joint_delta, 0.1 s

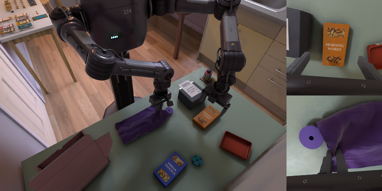R joints 86 -11 -117 82 -65 -1 -4, 365 97 15, 0 -3 -100, 14 -99 3, 8. L joints 97 49 -112 86 -73 5 53, 524 303 111, 0 0 -100, 96 27 0, 107. Torso joints 759. Base. Camera 847 -184 805, -59 23 -77, 40 92 -3

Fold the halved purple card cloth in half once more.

R507505506509495502503497 B500500500
